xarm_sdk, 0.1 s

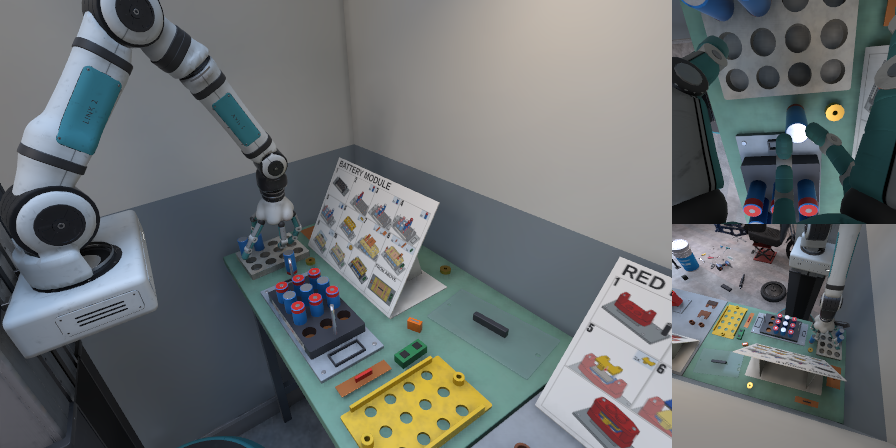R 482 183 103, -3 17 -98, 55 -82 -16, 75, tips 0 -85 146, 113 -36 129, 19 26 147, -12 17 143, -104 -34 137. Base. Camera 234 -721 656, 38 78 -49, 87 -48 -10
arm.set_servo_cartesian([482.0, 183.2, 103.3, -170.7, -3.7, 32.9])
arm.set_gripper_position(405)
arm.move_thumb(0.0, -84.9, 145.8)
arm.move_index(113.0, -36.3, 128.8)
arm.move_middle(18.8, 25.5, 146.7)
arm.move_ring(-11.8, 16.7, 142.6)
arm.move_little(-104.3, -33.7, 136.5)
base.move(0.0, 0.0, 0.0)

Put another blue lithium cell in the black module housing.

arm.set_servo_cartesian([472.1, 199.8, 103.8, -169.7, -1.6, 25.7])
arm.set_gripper_position(401)
arm.move_thumb(0.0, -72.4, 146.6)
arm.move_index(113.1, -36.2, 128.7)
arm.move_middle(18.1, 24.9, 146.7)
arm.move_ring(-18.2, 25.4, 146.3)
arm.move_little(-113.0, -36.4, 129.5)
